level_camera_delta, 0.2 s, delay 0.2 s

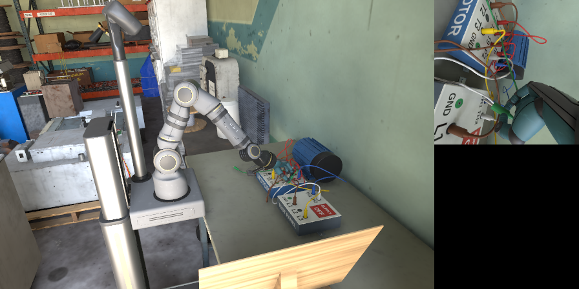R 261 624 1022, 60 70 -39, 58 -5 81, 1, tips 15 29 90, 16 47 91, 5 38 52. Base. Camera 764, -2 41 91, 100 6 0

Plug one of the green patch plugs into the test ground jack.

R513539489497502496499t502520488i504481487m500500500 B500500500
